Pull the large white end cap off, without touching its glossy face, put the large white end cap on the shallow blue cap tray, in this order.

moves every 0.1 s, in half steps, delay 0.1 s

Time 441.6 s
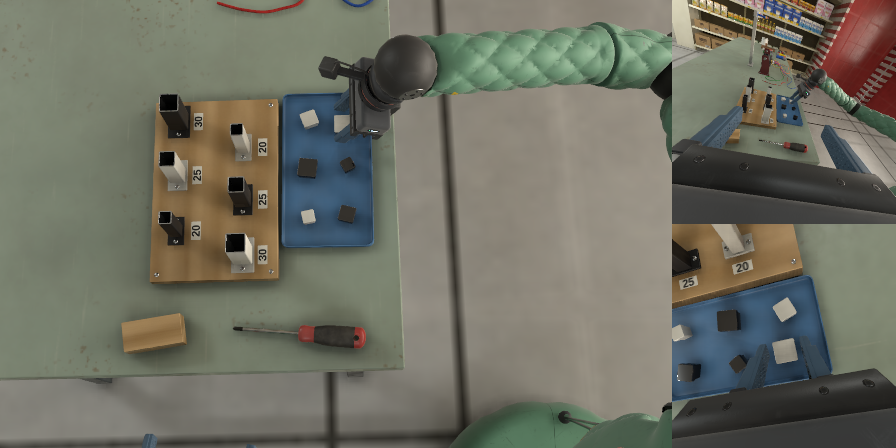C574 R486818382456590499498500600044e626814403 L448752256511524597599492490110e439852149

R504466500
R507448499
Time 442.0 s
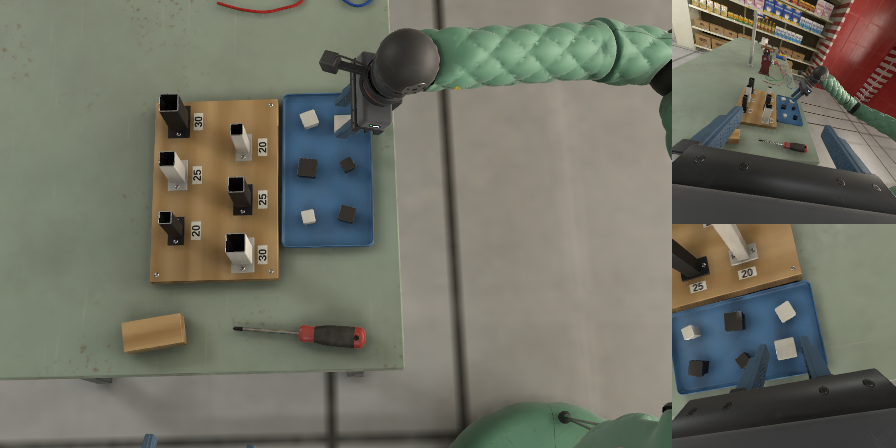C574 R487810382456590499498500600044e625810404 L448752256511524597599492490110e439852149

R530420499
R532428498
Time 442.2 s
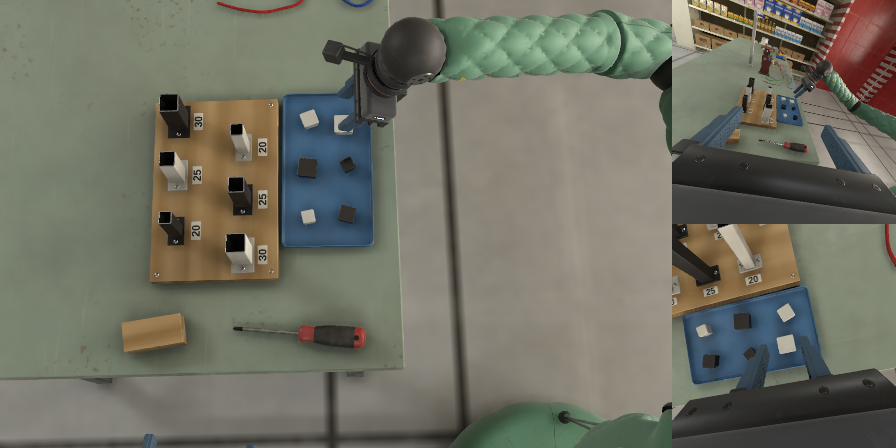C574 R490802382456590499498500600044e625806405 L448752256511523597599492490110e439852149

R529446501
R522462500
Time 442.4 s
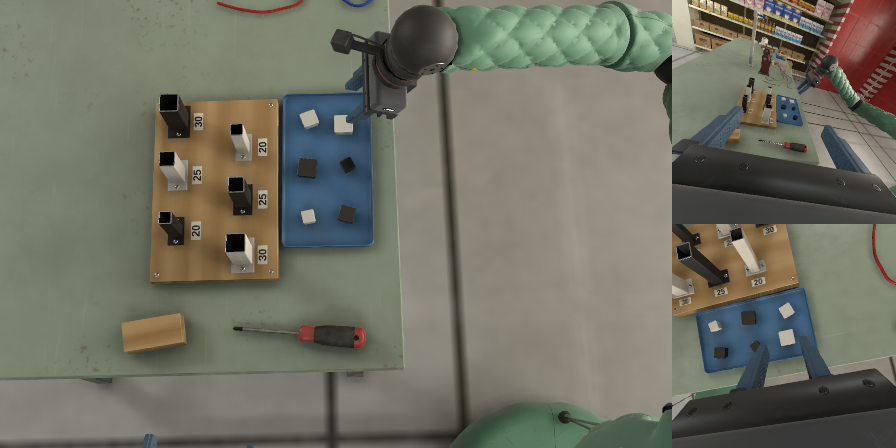C574 R493795382456590499498500600044e626804406 L448752256511523597599492490110e439852149

R513480500
hold
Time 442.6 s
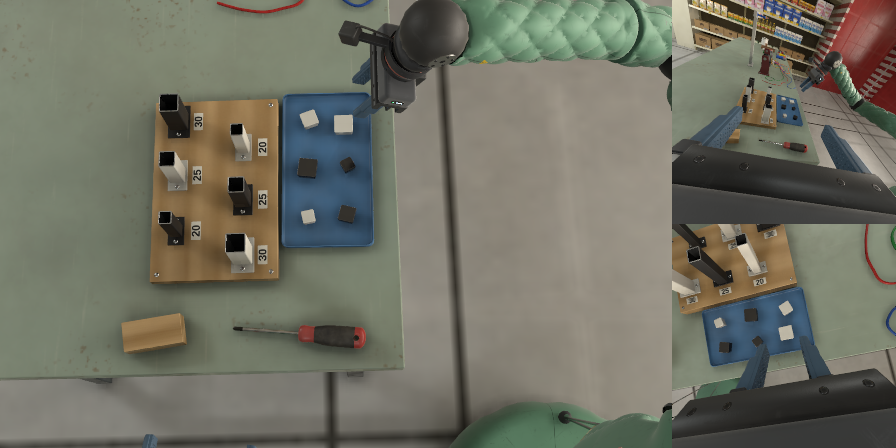C574 R495792382456590499498500600044e627803406 L448752256511524597599492490110e439852149

R503496499
hold
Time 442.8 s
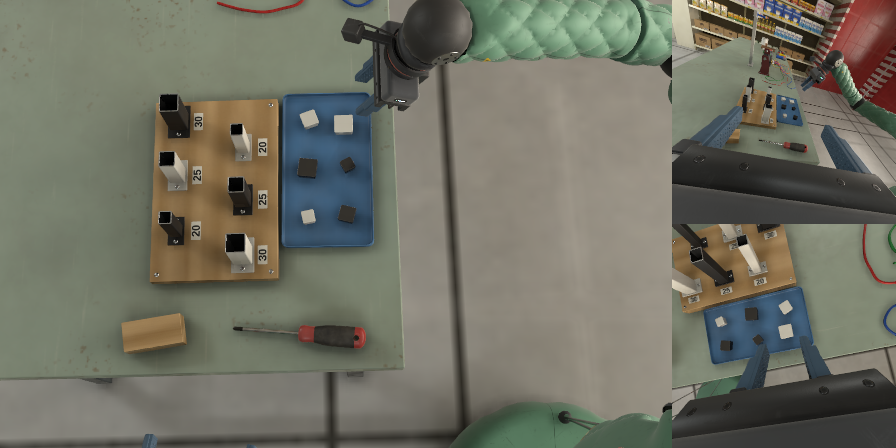C574 R495792382456590499498500600044e627802406 L448752256511524597599492490110e439852149

hold
hold
